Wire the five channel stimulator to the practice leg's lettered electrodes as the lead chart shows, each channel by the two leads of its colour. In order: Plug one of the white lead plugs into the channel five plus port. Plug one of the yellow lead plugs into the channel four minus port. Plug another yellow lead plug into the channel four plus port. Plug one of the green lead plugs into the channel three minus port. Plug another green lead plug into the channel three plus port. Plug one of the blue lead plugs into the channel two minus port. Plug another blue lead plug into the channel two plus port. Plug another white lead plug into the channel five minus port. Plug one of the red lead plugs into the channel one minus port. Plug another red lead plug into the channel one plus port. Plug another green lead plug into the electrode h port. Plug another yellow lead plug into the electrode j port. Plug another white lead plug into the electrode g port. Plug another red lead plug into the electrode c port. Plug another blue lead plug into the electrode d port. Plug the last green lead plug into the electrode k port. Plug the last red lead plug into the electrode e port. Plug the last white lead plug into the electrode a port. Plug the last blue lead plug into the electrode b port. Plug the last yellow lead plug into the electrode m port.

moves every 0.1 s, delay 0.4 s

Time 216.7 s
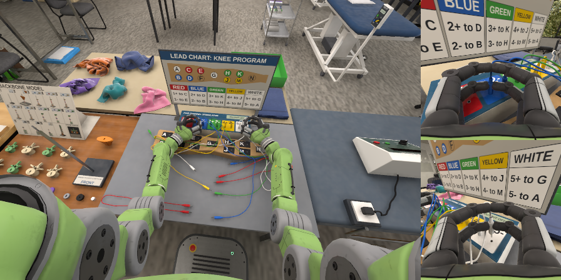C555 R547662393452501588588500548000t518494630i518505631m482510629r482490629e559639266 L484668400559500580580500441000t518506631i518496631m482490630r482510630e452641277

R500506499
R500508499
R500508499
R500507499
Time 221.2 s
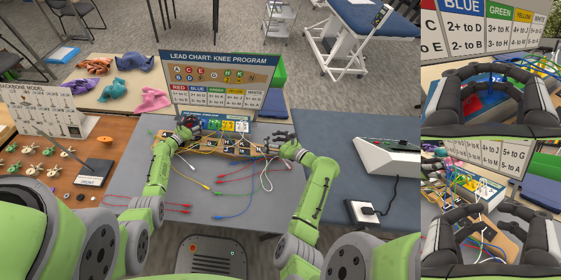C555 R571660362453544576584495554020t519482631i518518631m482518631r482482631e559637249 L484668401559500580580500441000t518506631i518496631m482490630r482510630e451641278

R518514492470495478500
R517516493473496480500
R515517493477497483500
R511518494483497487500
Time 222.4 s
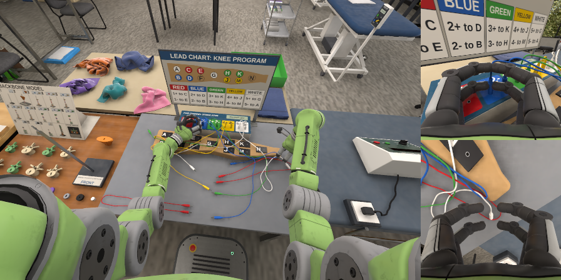C555 R591679351500600500573500569020t519482631i518518631m482518631r482482631e566623278 L484668400559500580580500441000t518506631i518496631m482490630r482509630e451641277

hold
R501500500
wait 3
R503502495505500505500
R507504491510500510500
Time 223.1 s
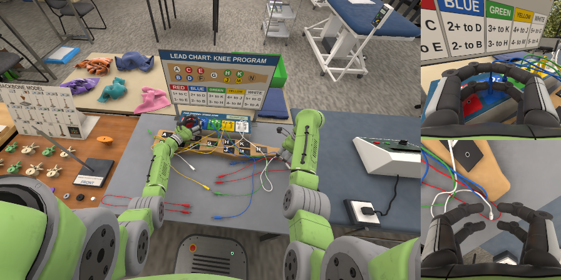C555 R591679351500600500573500569020t519482631i518518631m482518631r482482631e566622278 L484668400559500580580500441000t518506631i518496631m482490630r482510630e451641278

R509505489513501512500
R509504490513501512500
R509505490513501512500
R509505490513501511500
R509505490513501512500
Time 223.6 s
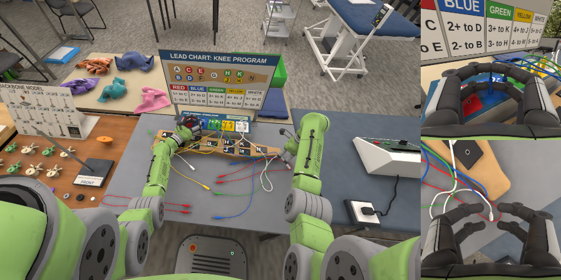C555 R593680350493600507573500569020t519482631i518518631m482518631r482482631e567624274 L484668400559500580580500441000t518506631i518496631m482490630r482510630e452641277

R508504491512501511500
R505503494508501507500
hold
R500499499
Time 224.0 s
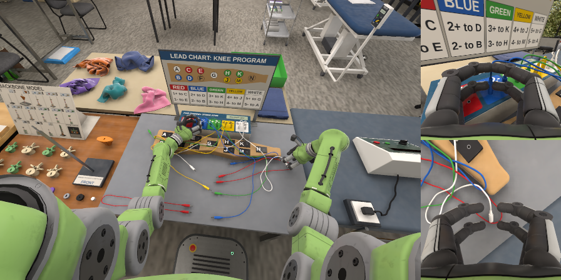C555 R596682347477594525574500567020t519482631i518518631m482518631r482482631e569629265 L484668400560500580580500440000t518506631i518496631m482490630r482510630e451641278

hold
hold
R497506501502497502500
R495513504504496504500
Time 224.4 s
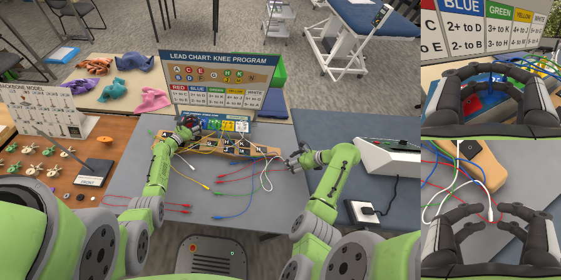C555 R598683345467587537575500567020t519482631i518518631m482518631r482482631e570631261 L484668400559500580580500441000t518506631i518496631m482490630r482509630e451641278

R494516505503497503500
R494514505
R494511504
R495508502
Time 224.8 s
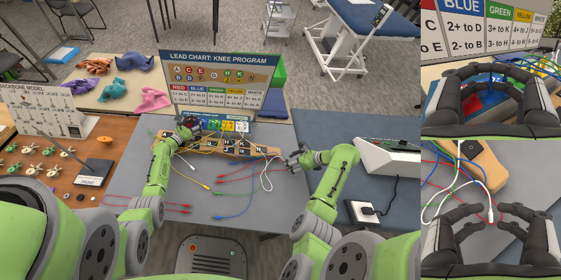C555 R597685345465586537573500569020t519482631i518518631m482518631r482482631e571631261 L484668400559500580580500441000t518506631i518496631m482490630r482510630e451641278

R498503501
R499501500
hold
hold
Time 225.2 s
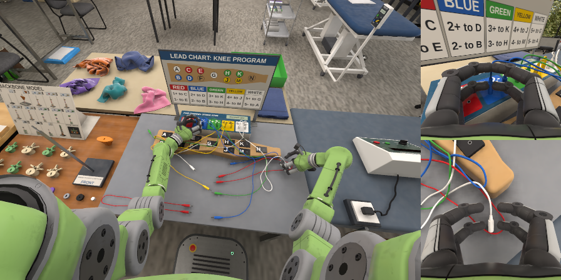C555 R595691348463585538572500570020t519482631i518518631m482518631r482482631e571632263 L484668400559500580580500441000t518506631i518496631m482490630r482510630e451641278

hold
R499500499498501497500t500505500i500495500m500495500r500505500
R499502500495502495500
R499501500496502496500t500504500i500495500m500495500r500505500
Rt500503500i500495500m500495500r500505500
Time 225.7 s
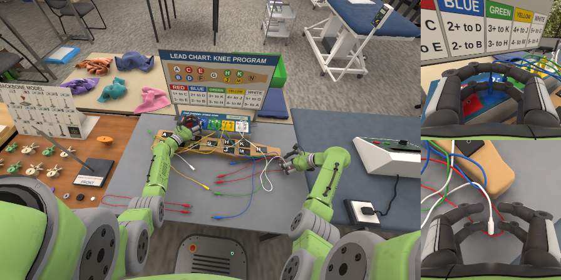C555 R594692348463585538572500570020t519482631i518518631m482518631r482482631e571633263 L484668400559500580580500441000t518506631i518496631m482490630r482510630e451641278

Rt500503500i500495500m500495500r500505500
Rt500503500i500495500m500499500r500501500
Rt500504500i500495500m500500499r500500499
Rt500504500i500495500
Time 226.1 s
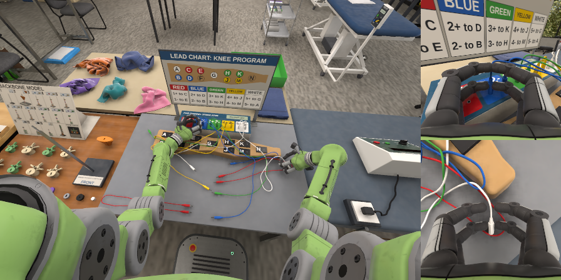C555 R594693348468588535573500568010t519487631i518513631m482513631r482487631e570632263 L484668400559500580580500441000t518506631i518496631m482490630r482510630e451641278

Rt500504500i500495500
Rt500505499i500494499
Rt500506499i500493499
Rt500504496i500493495m500494497r500506497
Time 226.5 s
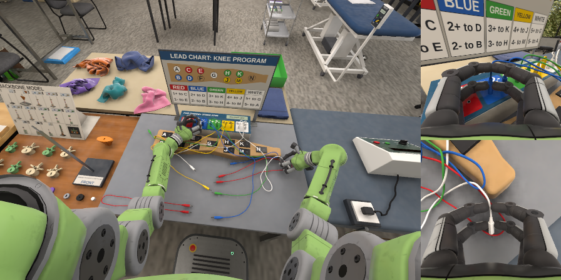C555 R594693348468588535573500568000t519491631i518507631m482513631r482488631e570632263 L484668400559500580580500441000t518506631i518496631m482490630r482510630e451641278

Rt500511491i500482487m500483490r500517490
Rt500518485i500474477m500474481r500526481
Rt500519484i500472475m500472478r500527478
Ri500473476m500473479r500527480
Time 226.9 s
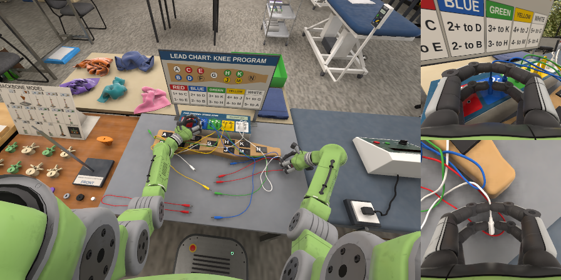C555 R594693348468588535573500568000t519493633i518505633m482513631r482488631e570632263 L484668400559500580580500441000t518506631i518496631m482490630r482510630e451641278

hold
Rm500473480r500526481
Rt500518485
hold
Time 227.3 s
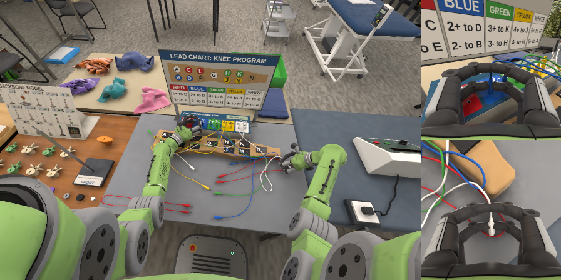C555 R594693348468588535573500568000t519495630i518504630m482510629r482490629e570632263 L484668400559500580580500441000t518506631i518496631m482490630r482510630e451641278

hold
hold
hold
hold
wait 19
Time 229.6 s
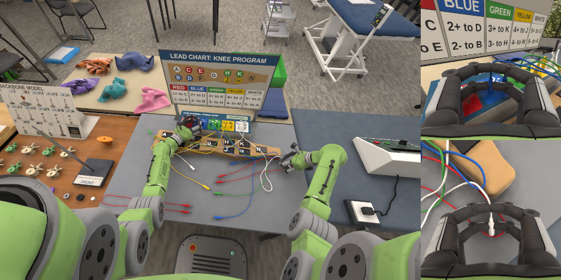C555 R594693348468588535573500568000t519495630i518504630m482510629r482491629e570632263 L484668400559500580580500441000t518506631i518496631m482490630r482510630e451641278

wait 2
R498497501
R497493502
R497489502
R498486501
R500483498
R502482497
R502489497
R500495499
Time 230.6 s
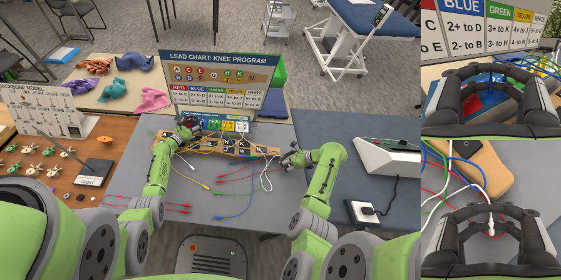C555 R593690349468588535573500568000t519495630i518504630m482510629r482491629e570632263 L484668400559500580580500441000t518506631i518496631m482490630r482510630e451641278

hold
hold
hold
hold
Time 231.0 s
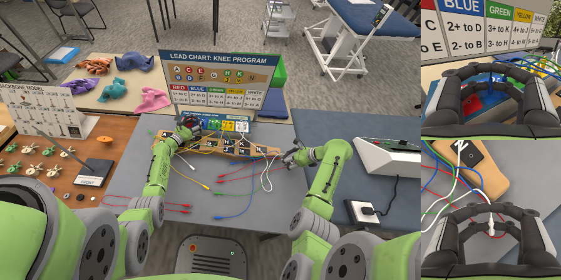C555 R594684348468588535573499568000t519495630i518504630m482510629r482491629e570630263 L484668400559500580580500441000t518506631i518496631m482490630r482510630e451641278

R500497499505500505500
R501494498511500511500
R501492498514500513500
R500491499514500513500
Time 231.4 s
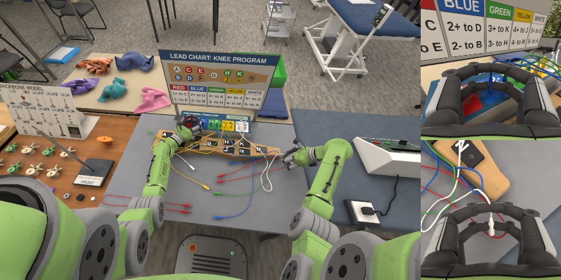C555 R594684348468588535573500568000t519495630i518504630m482510629r482491629e570630263 L484668400559500580580500441000t518506631i518496631m482490630r482510630e451641278

R499490500514500513500
R498490500514500513500
R498490501513500512500
R499490501511500510500
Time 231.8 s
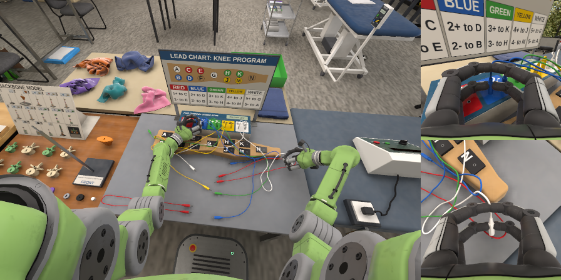C555 R594682348458579545573500568000t519495630i518504630m482510629r482491629e571631261 L484668400559500580580500441000t518506631i518496631m482490630r482509630e451641278

R499493500506500506500
hold
R499498500501500501500
hold
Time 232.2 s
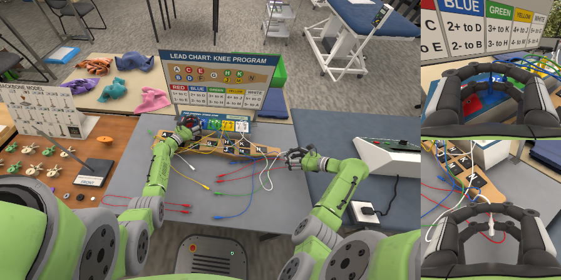C555 R593677349445560559573500568000t519495630i518504630m482510629r482491629e573633258 L484668400559500580580500441000t518506631i518496631m482490630r482509630e451641278

R500499499
hold
R500500498499501499500
R499502492494504497500
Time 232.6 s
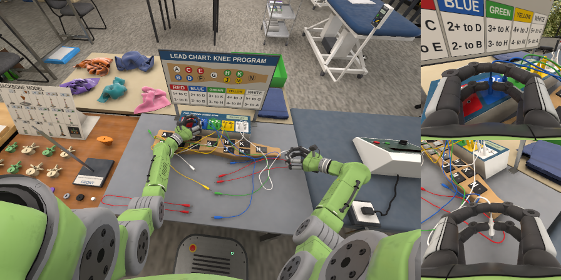C555 R592676350442553562573500568000t519495630i518504630m482510629r482491629e573633258 L484668400559500580580500441000t518506631i518496631m482490630r482510630e451641278

R498504486489507495500
R497505482486508494500
R498505482486509493500
R498505482486509493500
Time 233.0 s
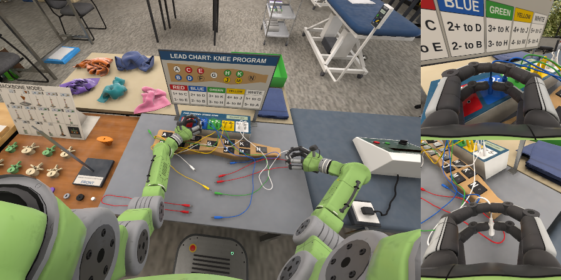C555 R593676350442553562574500568000t519495630i518504630m482510629r482491629e573633258 L484668400559500580580500441000t518506631i518496631m482490630r482509630e451641278

R498506483486509494500
R498506483485509494500e489502493 Le500499501
R499506483485509494500
R499505483486508494500
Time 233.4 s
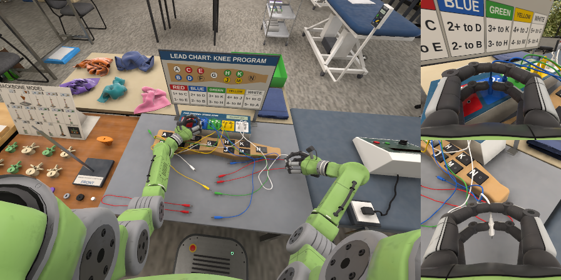C555 R592678343454568557581505558000t519495630i518504630m482510629r482491629e567633253 L484668401559500580580500441000t518506631i518496631m482490630r482510630e451641278

R499505483486508493500
R498506483486509493500
R498506483486509494500
R498506483485509494500
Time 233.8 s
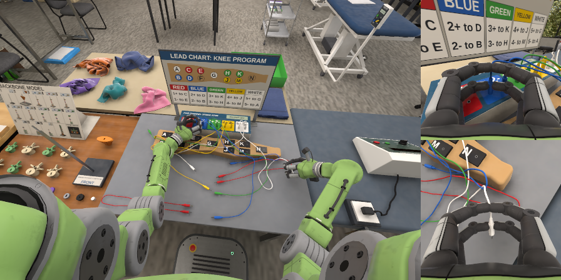C555 R592682336468583546589509545000t519495630i518504630m482510629r482491629e562634249 L484668401559500580580500441000t518506631i518496631m482490630r482510630e451641278

R499506483485509493500
R499506483486509493500
R498506483486509494500
R498506484486509494500
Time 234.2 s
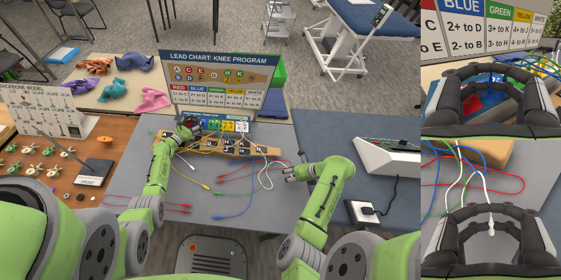C555 R592685329482593531595508532000t519495630i518504630m482510629r482491629e558633247 L484668401559500580580500441000t518506631i518496631m482490630r482510630e452641278

R499507483486508494500
R499513481491505496500
R498517479
R498516483
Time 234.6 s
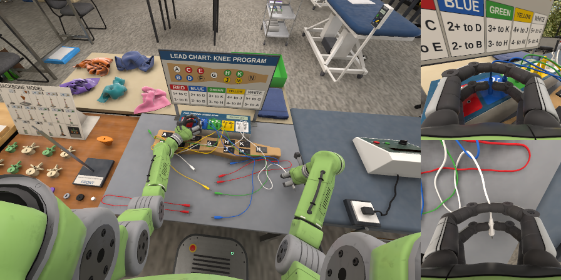C555 R592687321494599513598504517000t519495630i518504630m482510629r482491629e557631247 L484668401559500580580500441000t518506631i518496631m482490630r482510630e452641278

R498512489
R499508495
R500505498
hold
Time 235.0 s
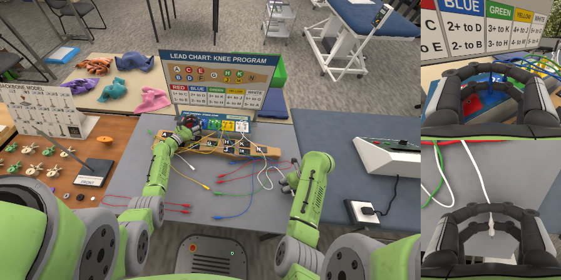C555 R592693313500600500600500509000t519495630i518504630m482510629r482491629e556631245 L484668400559500580580500441000t518506631i518496631m482490630r482510630e451641278

hold
hold
hold
R500500499t499516487i500476479m500476482r500523483
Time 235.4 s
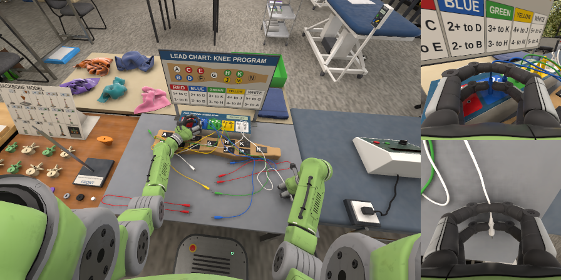C555 R591697311500600500600500509000t519495630i518504630m482510629r482491629e554633243 L484668401559500580580500441000t518506631i518496631m482490630r482510630e452641278

Rt499505494i500489491m500487492r500512493
Rt500493500i500507499m500501499r500498500
Rt500488502i500514501m500507501r500492502
Rt500488503i500516502m500508501r500492502
Rt500492501r500493501
Rt500498499i500504500m500502500r500497500
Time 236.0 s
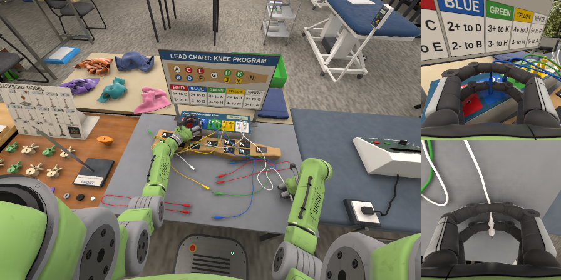C555 R591697310500600500600500509000t518494630i518504630m482511630r482490629e554633243 L484668401559500580580500441000t518506631i518496631m482490630r482510630e451641278

Rt500501499i500499500r500500499
Rr500501500
Ri500499500
hold
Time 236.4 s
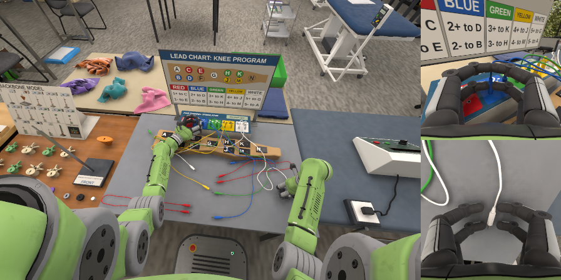C555 R591697311500600500600500509021t518481632i518518631m482518631r482482631e554633243 L484668401559500580580500441000t518506631i518496631m482490630r482510630e451641278

hold
hold
hold
R500497499
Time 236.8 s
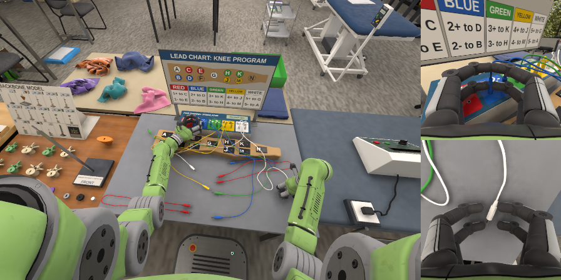C555 R591697311500600500600500509020t518482631i518518631m482518630r482482631e554633243 L484668401559500580580500441000t518506631i518496631m482490630r482510630e451641278

R500493499
R500487499
R499483499
R500481499
R500483499
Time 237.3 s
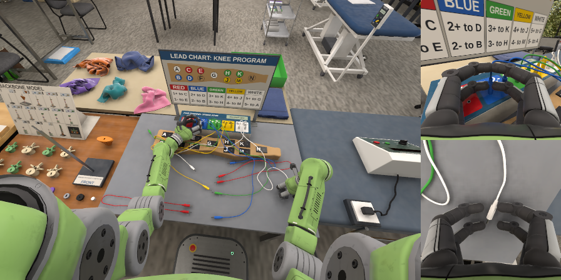C555 R591696311500600500600500509019t518482631i518518631m482518630r482482631e554633243 L484668401559500580580500441000t518506631i518496631m482490630r482510630e451641278

R500488499
hold
R500498500
hold
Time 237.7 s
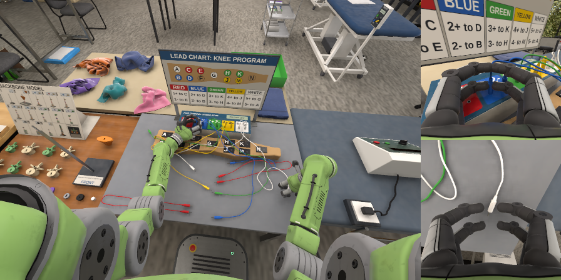C555 R591689311500600500600500509019t518482631i518518631m482518630r482482631e554631243 L484668401559500580580500441000t518506631i518496631m482490630r482510630e452641278

hold
R500490503501501500500 L500500499t500483487i500525479m500524482r500476482
R500480509503504500500 L500502499t500494493i500511489m500513491r500487491
R500475522507510499500e504497509 Lt500507500i500494498m500498499r500502499e500499502
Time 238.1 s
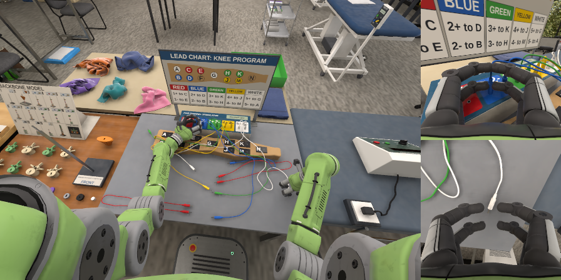C555 R591687311500600500600500509019t518482631i518518631m482518630r482482631e554630243 L484668401559500580580500441000t518506631i518496631m482490630r482510630e452641278

R500476534511516499500 Lt500511502i500487500m500493501r500508501
R501481541513519499500 Lt500511501i500486501m500492501r500509501
R501488541514520499500 L499500499t500506500i500490501m500492501
R500496534511516499500 L498499497i500497500m500497500r500503500
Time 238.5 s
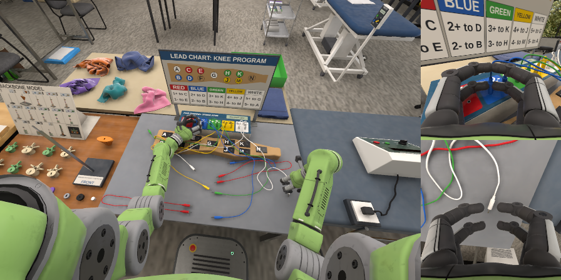C555 R591682314500600503600499505019t518482631i518518631m482518630r482482631e555628244 L484669401559500580580500441000t518507630i518495630m482490630r482510630e451641279

R500500524508510499500 L495498493r500500501
R499501512505505499500 L491496487t500499500m500501500r500499500
L488494482m500501500
L484491477
